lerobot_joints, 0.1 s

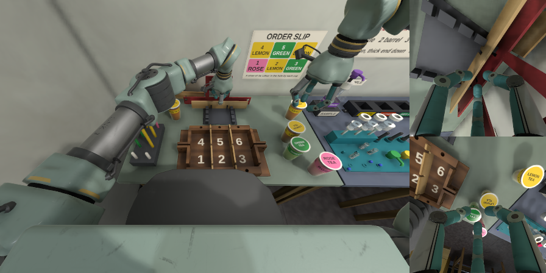R joints 126 56 -113 107 -106 113 -81, 445 -321 215, 0 0 -100, 3 -100 0, 30, tips 0 -23 146, 20 12 146, -20 12 147. L joints 87 -9 -84 45 -140 101 82, 650 -76 69, 25 0 -97, 50 86 12, 23, tips 0 20 146, 17 -10 146, -17 -10 146. Torso joints 242. Base. Head 0 54. Camera 99 -2 508, 58 0 -81, 0 -100 0
{"right_j1.pos": 126.0, "right_j2.pos": 55.9, "right_j3.pos": -112.5, "right_j4.pos": 106.7, "right_j5.pos": -106.2, "right_j6.pos": 112.6, "right_j7.pos": -81.4, "right_grip.pos": 21, "right_thumb_x.pos": 0.0, "right_thumb_y.pos": -22.9, "right_thumb_z.pos": 146.5, "right_index_x.pos": 20.0, "right_index_y.pos": 11.8, "right_index_z.pos": 146.4, "right_middle_x.pos": -19.9, "right_middle_y.pos": 11.7, "right_middle_z.pos": 146.5, "left_j1.pos": 86.9, "left_j2.pos": -8.9, "left_j3.pos": -83.6, "left_j4.pos": 44.6, "left_j5.pos": -139.8, "left_j6.pos": 100.7, "left_j7.pos": 81.6, "left_grip.pos": 16, "left_thumb_x.pos": 0.0, "left_thumb_y.pos": 19.8, "left_thumb_z.pos": 146.5, "left_index_x.pos": 16.7, "left_index_y.pos": -10.2, "left_index_z.pos": 146.1, "left_middle_x.pos": -17.2, "left_middle_y.pos": -9.8, "left_middle_z.pos": 146.3, "t1.pos": 242.5, "forward.pos": 0.0, "left.pos": 0.0, "turn_left.pos": 0.0, "pan.pos": 0.0, "tilt.pos": 54.0}

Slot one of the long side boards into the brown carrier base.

{"right_j1.pos": 126.0, "right_j2.pos": 55.9, "right_j3.pos": -112.5, "right_j4.pos": 106.7, "right_j5.pos": -106.2, "right_j6.pos": 112.6, "right_j7.pos": -81.4, "right_grip.pos": 21, "right_thumb_x.pos": 0.0, "right_thumb_y.pos": -22.7, "right_thumb_z.pos": 147.0, "right_index_x.pos": 19.4, "right_index_y.pos": 11.9, "right_index_z.pos": 146.8, "right_middle_x.pos": -20.1, "right_middle_y.pos": 11.6, "right_middle_z.pos": 146.5, "left_j1.pos": 85.4, "left_j2.pos": -9.0, "left_j3.pos": -83.7, "left_j4.pos": 44.3, "left_j5.pos": -140.3, "left_j6.pos": 99.4, "left_j7.pos": 82.3, "left_grip.pos": 11, "left_thumb_x.pos": 0.0, "left_thumb_y.pos": 15.3, "left_thumb_z.pos": 146.5, "left_index_x.pos": 14.2, "left_index_y.pos": -8.2, "left_index_z.pos": 146.1, "left_middle_x.pos": -13.7, "left_middle_y.pos": -7.8, "left_middle_z.pos": 146.3, "t1.pos": 242.5, "forward.pos": 0.0, "left.pos": -0.1, "turn_left.pos": 0.0, "pan.pos": 0.0, "tilt.pos": 54.0}
